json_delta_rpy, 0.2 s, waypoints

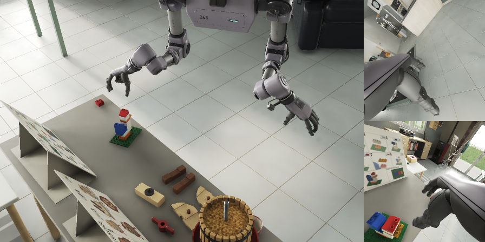R 284 -401 194, 26 -10 -96, -9 -99 8, 70, tips 15 4 124, 24 89 126, 5 89 125, -11 40 66, -27 37 60. L 203 379 111, -18 7 -98, -23 -97 -3, 96, tips 15 12 123, 26 -105 124, 5 -106 125, -16 -106 122, -40 -102 103. Base. Camera 1498 397 1212, -70 -29 -65, -34 94 -5

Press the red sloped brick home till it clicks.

{"right": {"position": {"x": -24.0, "y": -7.2, "z": 9.4}, "rotation": {"roll": -2.2, "pitch": -3.4, "yaw": 0.1}, "thumb": {"thumb_x": 0.2, "thumb_y": -0.4, "thumb_z": -0.1}, "index": {"index_x": 0.1, "index_y": 0.3, "index_z": 0.0}, "middle": {"middle_x": 0.0, "middle_y": 0.4, "middle_z": -0.3}, "ring": {"ring_x": 0.0, "ring_y": 0.0, "ring_z": 0.1}, "little": {"little_x": 0.0, "little_y": 0.0, "little_z": 0.3}}, "left": {"position": {"x": 0.5, "y": 0.3, "z": -0.2}, "rotation": {"roll": 0.1, "pitch": 0.0, "yaw": 0.0}}, "base": {"forward": 0.1, "left": 0.1, "turn_left": 0.0}}
